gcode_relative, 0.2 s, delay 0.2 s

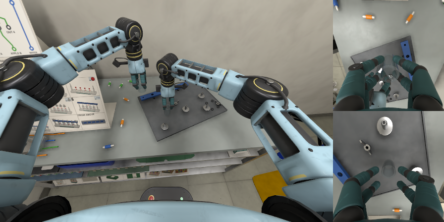R 536 -4 96, 0 0 -100, -100 -9 0, 38, tips 19 -27 131, 19 27 131, -19 27 131, -19 -27 131. L 570 123 194, -1 0 -100, 100 10 -1, 16, tips 19 16 130, 19 -16 130, -19 -16 131, -19 17 130. Base. Head 0 52. Camera 130 1 553, 61 0 -79, 0 -100 0

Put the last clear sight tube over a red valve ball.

T1 G91 G1 X0.1 Y0.6 Z-14.9 A-0.1 B0.2 C0.5 S38.8
T2 G91 G1 X0.0 Y0.0 Z0.0 A0.0 B0.0 C0.0 S1.1
